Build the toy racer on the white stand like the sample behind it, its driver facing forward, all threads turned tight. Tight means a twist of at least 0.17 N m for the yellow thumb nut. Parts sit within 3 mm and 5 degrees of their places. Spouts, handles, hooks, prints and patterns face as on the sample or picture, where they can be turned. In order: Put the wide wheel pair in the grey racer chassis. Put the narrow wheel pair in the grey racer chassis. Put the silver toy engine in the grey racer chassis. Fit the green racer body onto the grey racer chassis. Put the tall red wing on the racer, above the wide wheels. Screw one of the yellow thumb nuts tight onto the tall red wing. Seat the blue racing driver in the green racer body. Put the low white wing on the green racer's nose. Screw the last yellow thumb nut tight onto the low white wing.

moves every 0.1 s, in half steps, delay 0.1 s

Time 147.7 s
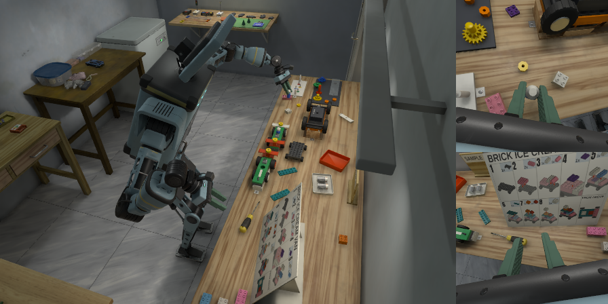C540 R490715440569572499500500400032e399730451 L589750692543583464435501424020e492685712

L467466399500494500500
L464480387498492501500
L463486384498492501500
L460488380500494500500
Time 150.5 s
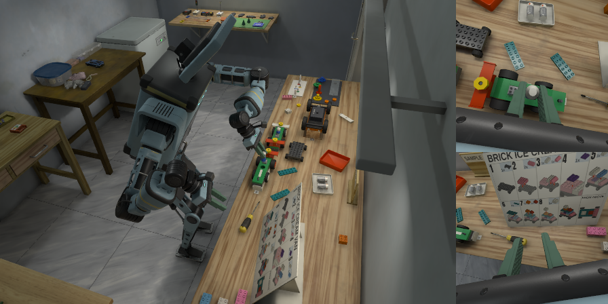C540 R490715440569573499499500400032e399730451 L535747536552583481466500406020e535688616

L500522500
L501508502500498500500
hold
hold
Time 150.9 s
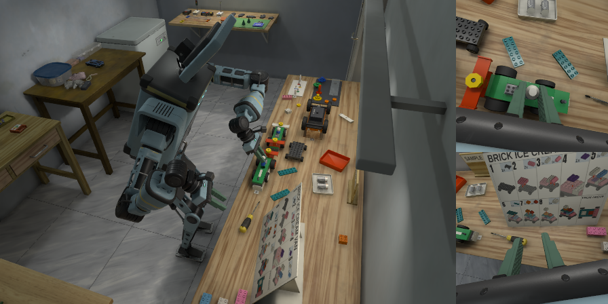C540 R490715440569572499500500400032e399730451 L535750536553583481467500406020e535690616

L500506500500504500500
L498512501500506500500
L498510501500506500500
hold
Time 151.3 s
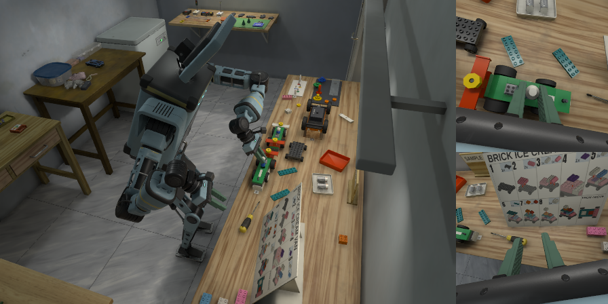C540 R490715440569572500500500400032e399730451 L535752536552583480464500407020e535690616

L500500500500500500500
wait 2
L499502498
L499506498
L500510500
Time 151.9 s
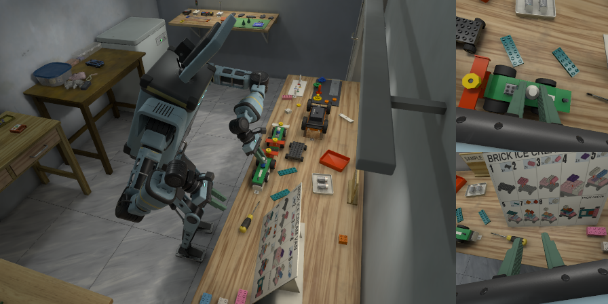C540 R490715440569572500500500400032e399730451 L535752535552583480463500407020e535691616

L501510502
L501510502
L500512500e499498496
L500512500e499498496
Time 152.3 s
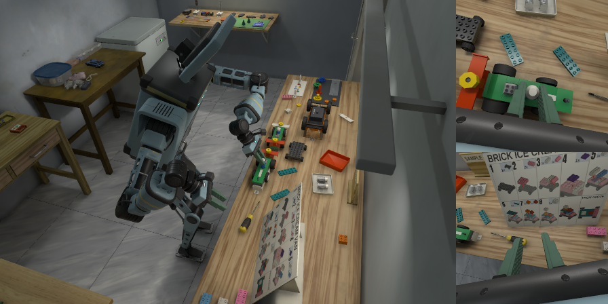C540 R490715440569572500500500400032e399730451 L535755536552583480464500407020e534692616

L499510498
L500512500
L500512500
L500512500
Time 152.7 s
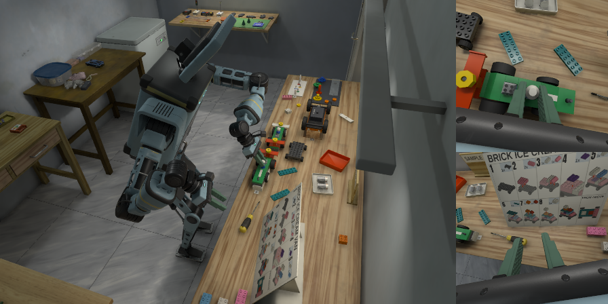C540 R490715440569572500500500400032e399730451 L535757535552583480464500407020e534693616

L500512500
L500512500
L500512500
L500500500
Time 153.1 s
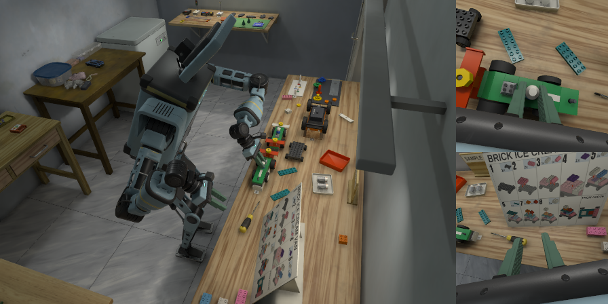C540 R490715440569572499500500400032e399730451 L535759535552583480464500407020e534694615

hold
hold
hold
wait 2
L500500500500500500510
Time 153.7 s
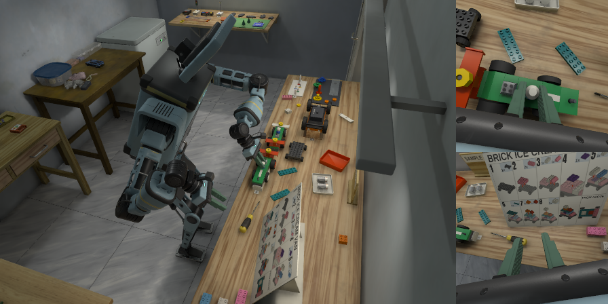C540 R490715440569572500500500400032e399730451 L535759535552583480463500407020e534694616

L500500500500500500507
L500498500
L501480502
L502458506
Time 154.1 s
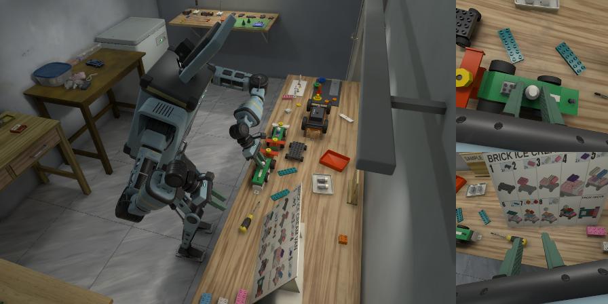C540 R490715440569572500500500400032e399730451 L535759536552583480463500407027e534693616

L503446518499510498500
L507444533497524497500
L513446557495540495500
L514450577493552496500e510454646
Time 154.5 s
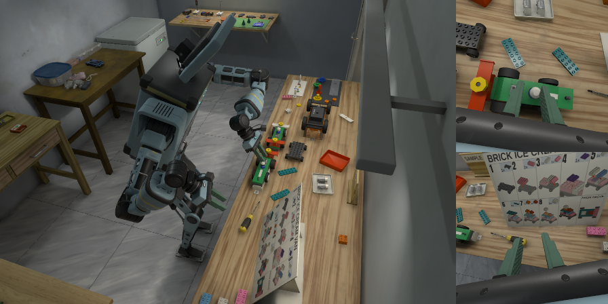C540 R490715440569572500500500400032e399730451 L536747541550582472452499412027e537685630

L513450590492560494500e494452671
L513450594492562494500e472458675
L510454591494560493500e454464663
L509458582494554493500e443458637
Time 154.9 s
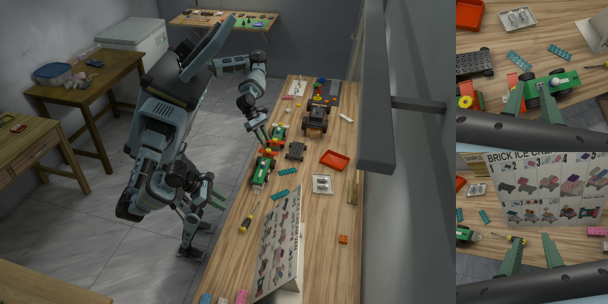C540 R490715440569572500500500400032e399730451 L538736560536577448420497441027e533676666

L509462574495548495500e440456615
L507468564495542497500e444464587
L504470555497538497500
L504476547497532497500
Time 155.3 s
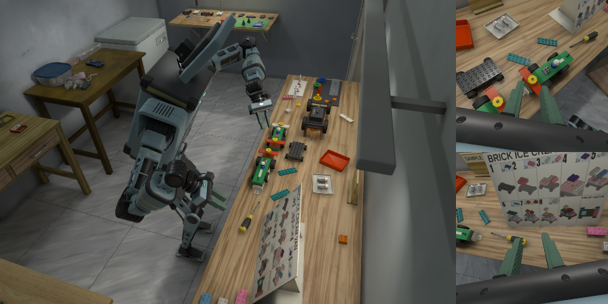C540 R490715440569572500500500400032e399730451 L540728575519574435404498471027e521669686

L503482536497526497500
L502488522498516499500
L501496510
hold
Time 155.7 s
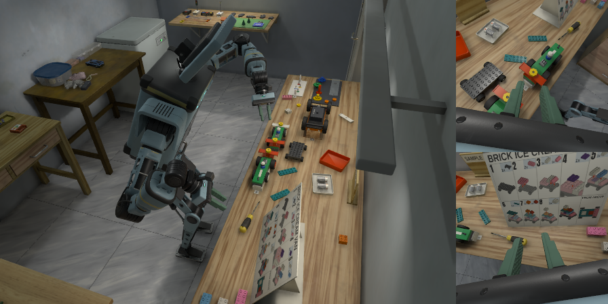C540 R490715440569572500500500400032e399730451 L541725582510572431401500486027e516670693

hold
hold
hold
B501502500
B502505500
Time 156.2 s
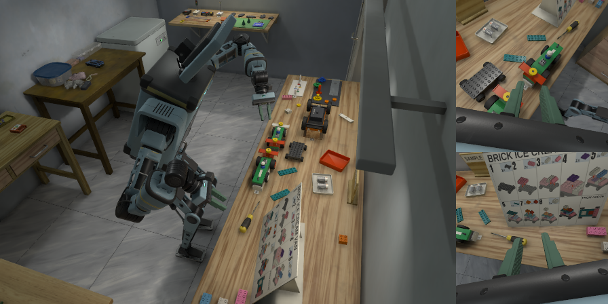C540 R490715440569572500500500400032e399730451 L541725582509572431401500486027e516670693

B503508500
L501500502 B504510500
B505511500
B506513500
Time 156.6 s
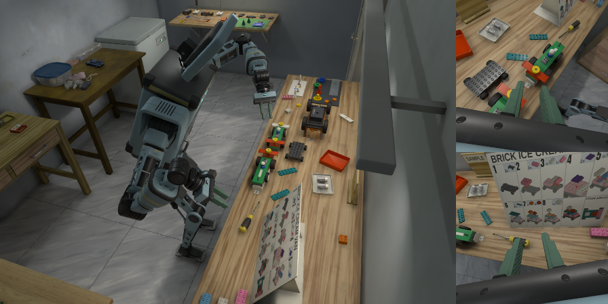C540 R493715443569572500500500400032e402730455 L543725586509572431401500486027e519670696

B506516500
B507519500
B508521499
B509522499
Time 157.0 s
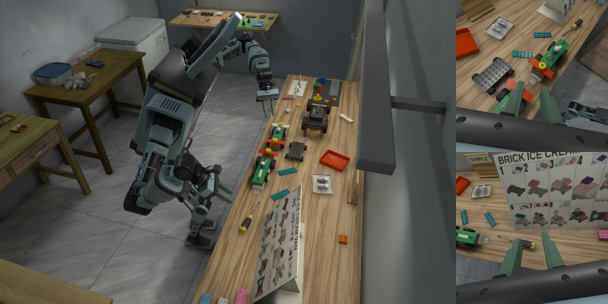C540 R497715450569572499499500400032e406730462 L548725592509572431401500486027e524670703

B510524500
B511526500
B511528500
B512529500
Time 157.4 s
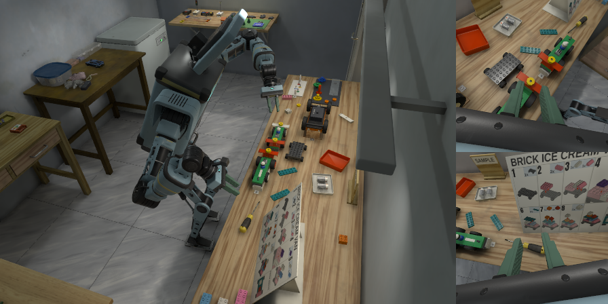C540 R504715460569572499499500400032e413730471 L555725602509572431401500486027e531670713

B513531500
B513532499
B514534499
B514535500
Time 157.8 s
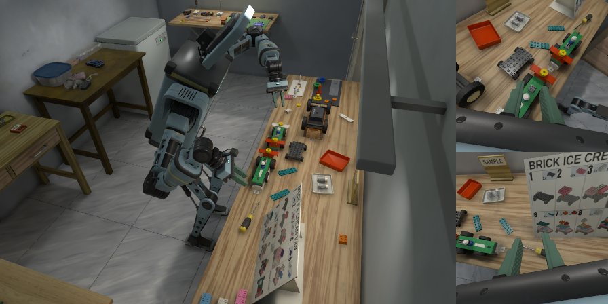C540 R513715472569572499499500400032e422730484 L564725614509572431401500486027e540670725

B515536500
B515537500
B516538499
B516539499
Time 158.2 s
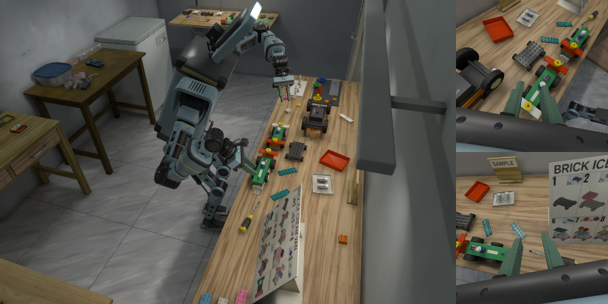C540 R523715486569572499499500400032e432730498 L574725628509572431401500487027e550670739

B516540500
B516540500
B516540500
B516540499
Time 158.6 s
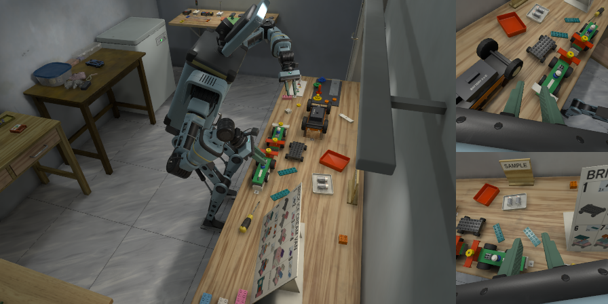C540 R534715501569572499499500400032e443730513 L585725643509572431401500487027e561670754

B517540499
B517541499
B516541500
B516540500
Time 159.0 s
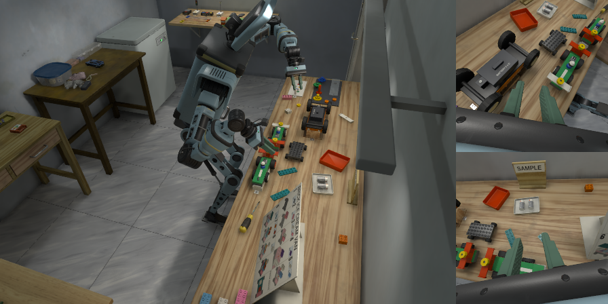C540 R545715517569572499499500400032e453730529 L596725658509572431401500487027e572670769

B516539500
B516539499
B516539499
B515537500
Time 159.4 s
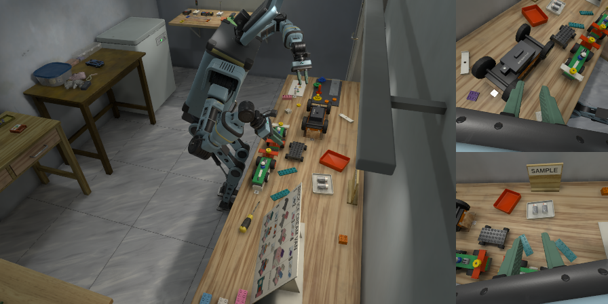C540 R556715533569572499499500400032e464730544 L608725675509572431401500487027e583670784

B515537500
B514535500
B514534499
B514533500
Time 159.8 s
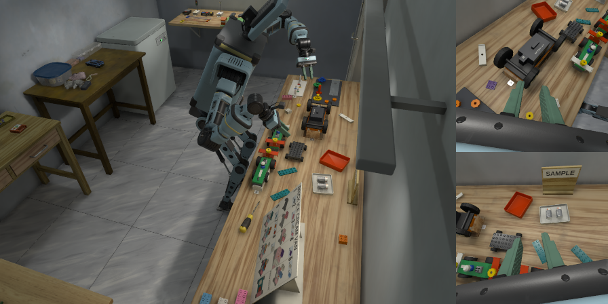C540 R565715545569572499499500400032e474730557 L616725687509572431401500487027e593670797

B513531500
B512530500
B511528499
B511527499
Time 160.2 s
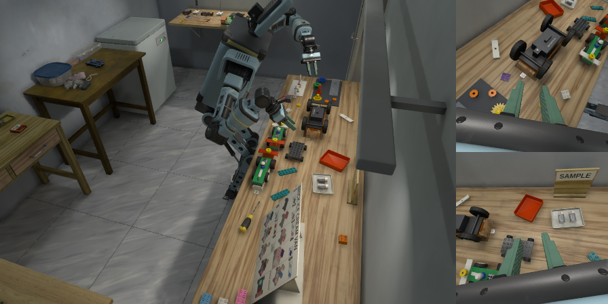C540 R574715557569572499498500400032e482730568 L625725699509572431401500487027e601670809

B510525500
B509523500
B509521500
B508519500
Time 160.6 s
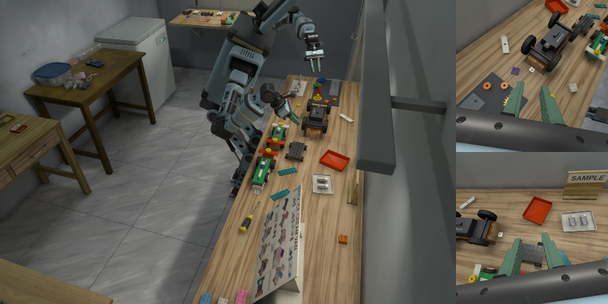C540 R579715565569572499498500400032e488730577 L631725707509572431401500487027e608670818

B507516500
B506514500
B505512500
B504510500
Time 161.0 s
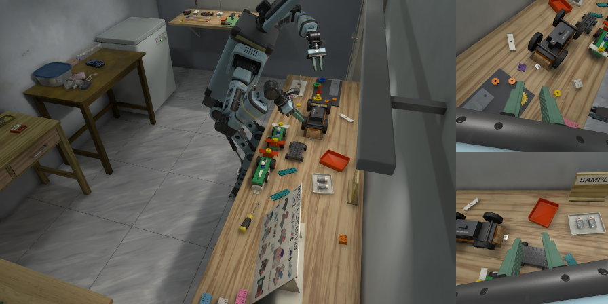C540 R583715571569572499498500400032e492730583 L635725712509572431401500487027e612670823

B503508500
B502506500
hold
hold
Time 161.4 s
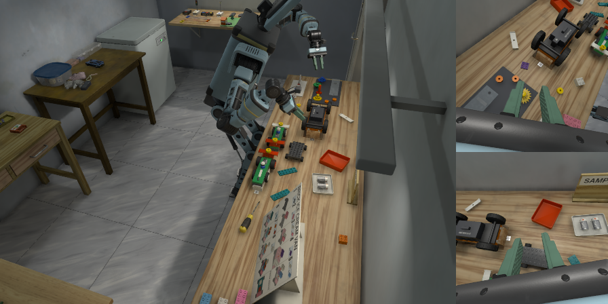C540 R585715573569573499498500400032e494730585 L637725715509572431401500487027e613670825

hold
R503488503500498500500
R511480511501494502500
R523492523500486506500
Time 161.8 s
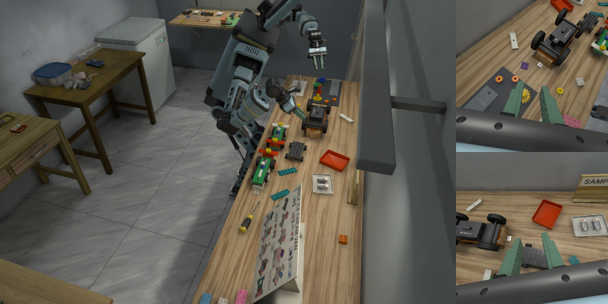C540 R586713574568573500501500400032e495728583 L637725714509572431401500487027e613670825

R529508530500480506500
R520510522499484504500e518496491
R508504508e523514502
Re525524508
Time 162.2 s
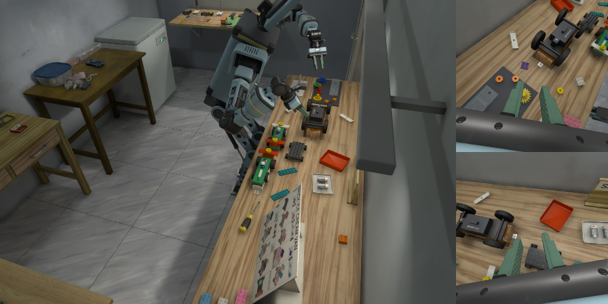C540 R590714578565575507511500401032e499727581 L637725714509572431401500487027e613670825

R505504505501498502517e524518504
R523516525500484506500e523498492
R542524543498472509500
R551528553497466511500
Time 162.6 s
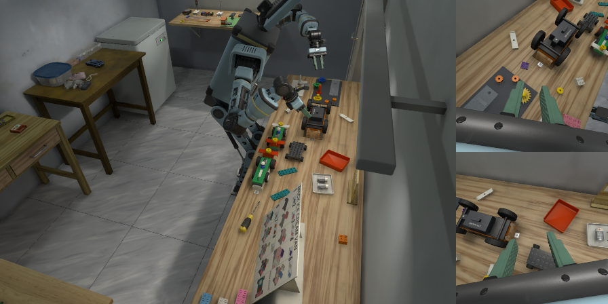C540 R595717583561578513522500402049e504726579 L637725714509572431401500487027e613670825

R551528553497468511500
R553526550497470511500
R552526546496472509500e549460475
R553526544494472510500e564476483
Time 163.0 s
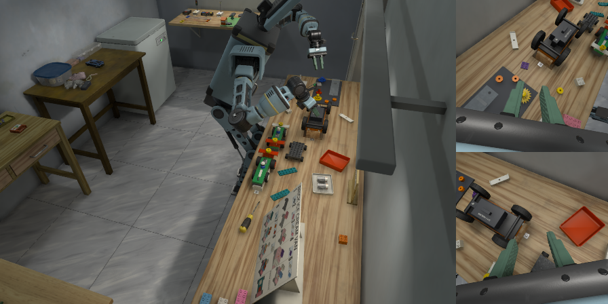C540 R606724594550583524543500410049e512716573 L637725714509572431401500487027e613670825

R555526545494472510500e574484489
R557526543494472510500e578494498
R554528541494472508500
R557528543494470508500
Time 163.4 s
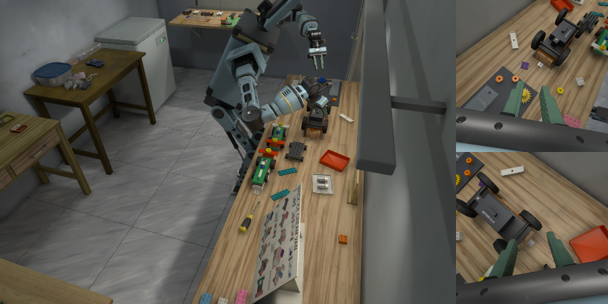C540 R617729603538588529561500421049e529715572 L637725714509572431401500487027e613670825

R555528543492470508500
R555526543492470508500
R554528541492470508500
R553528542491470506500
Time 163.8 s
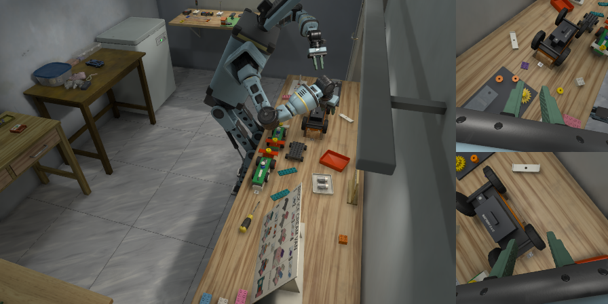C540 R629735612525592531578500437049e548719579 L637725714509572431401500487027e613670825

R553530544489468505500
R551530544489468505500
R549532543489466505500e566484532
R548532541487466506500e565480533
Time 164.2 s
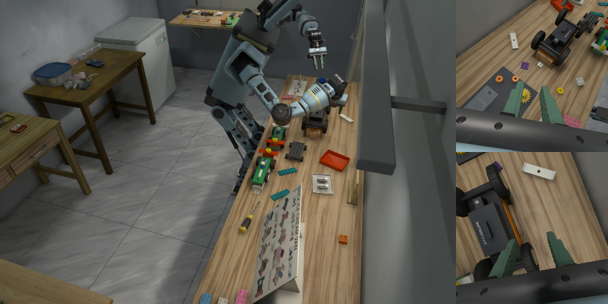C540 R641742621513595528591500458049e564718587 L637725714509572431401500487027e613670825

R550532541486468504500
R551532544488466503500
R549532545488464501500
R545534546486462502500
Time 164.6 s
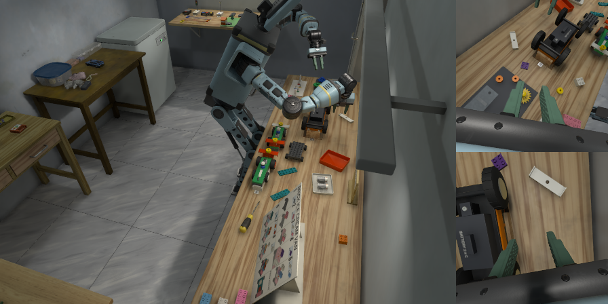C540 R651749630504598521599500483049e578715597 L637725714509572431401500487027e613670825

R543534545485460500500
R543536546485458500500
R543536546487458497500
R544536548487456497500
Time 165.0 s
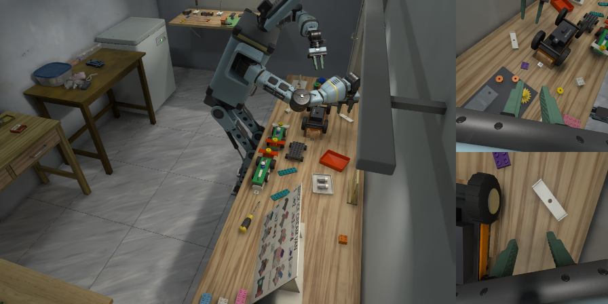C540 R661757640498599511599500514049e589712610 L637725714509572431401500487027e613670825

R541536547486456495500
R536534540488462495500
R529534532491470496500
R520536522495476497500
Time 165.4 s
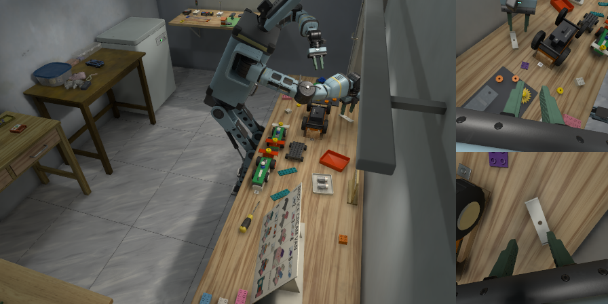C540 R669766650499600502590500544049e596710624 L637725714509572431401500487027e613670825

R512532515497482497500
R506520507497490497500
hold
hold
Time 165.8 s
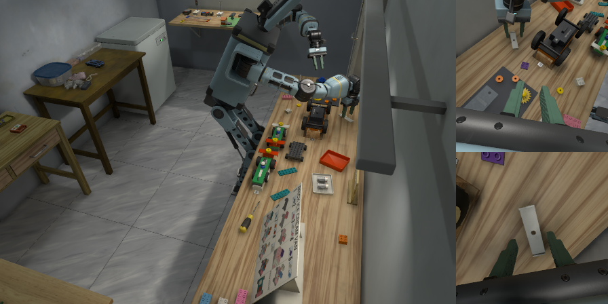C540 R671769651500600500587500549049e597711627 L637725714509572431401500487027e613670825

R500502500
R501512504501500502500
R502524508501498502500
R502528506
R501524502
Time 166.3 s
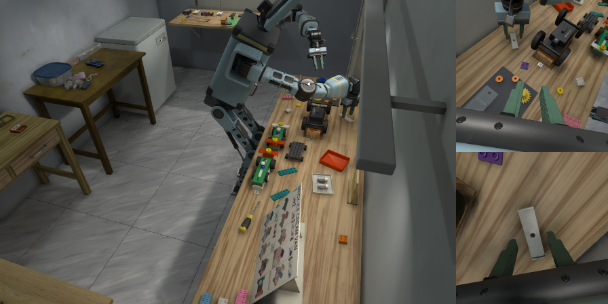C540 R671772652499600500587500550049e597711630 L637725714509572431401500487027e613670825

R500514500
hold
hold
R500500500500500500464
hold
